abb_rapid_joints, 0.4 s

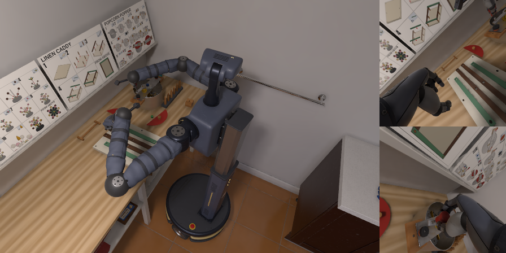R joints 95 4 -96 70 51 -101 91, 650 -41 1077, 4 -24 -97, 84 -51 16, 12, tips 15 34 123, 23 61 125, 6 61 125, -10 42 56, -22 42 51. L joints 88 87 -70 138 74 -79 53, 410 314 1124, 0 -1 -100, -100 -3 0, 25, tips 15 -19 124, 15 -74 125, 6 -44 74, -10 -40 66, -21 -39 60. Torso joints 743. Base. Camera -334 761 2090, 36 -56 -75, -79 -60 7
T_ROB_R: MoveAbsJ [95.0,3.8,-96.1,69.9,51.2,-100.8,90.9], vmax, fine, tool0;
T_ROB_R: g_MoveTo 12.4;
T_ROB_R: Set_thumb [14.9,34.0,123.4];
T_ROB_R: Set_index [23.5,61.2,125.1];
T_ROB_R: Set_middle [5.6,61.4,124.7];
T_ROB_R: Set_ring [-10.4,42.2,56.0];
T_ROB_R: Set_little [-21.9,41.6,51.4];
T_ROB_L: MoveAbsJ [88.1,87.4,-69.9,138.0,74.3,-79.3,53.4], vmax, fine, tool0;
T_ROB_L: g_MoveTo 24.7;
T_ROB_L: Set_thumb [15.0,-19.1,124.0];
T_ROB_L: Set_index [15.4,-73.9,125.4];
T_ROB_L: Set_middle [6.1,-43.7,74.0];
T_ROB_L: Set_ring [-9.8,-39.9,65.9];
T_ROB_L: Set_little [-21.4,-38.8,59.9];
Set_torso [742.8];
Set_base [0.0,0.0,0.0];

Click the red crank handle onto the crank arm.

T_ROB_R: MoveAbsJ [93.1,6.4,-95.6,73.2,49.7,-98.4,94.0], vmax, fine, tool0;
T_ROB_R: g_MoveTo 0.0;
T_ROB_R: Set_thumb [17.1,51.0,117.2];
T_ROB_R: Set_index [21.8,52.1,122.0];
T_ROB_R: Set_middle [5.8,53.6,121.4];
T_ROB_R: Set_ring [-10.6,42.4,55.6];
T_ROB_R: Set_little [-21.2,40.7,52.3];
T_ROB_L: Set_thumb [15.1,-19.2,124.0];
T_ROB_L: Set_index [15.4,-73.5,125.3];
T_ROB_L: Set_middle [6.1,-43.8,74.2];
T_ROB_L: Set_ring [-9.8,-39.8,65.8];
T_ROB_L: Set_little [-21.4,-38.8,59.8];
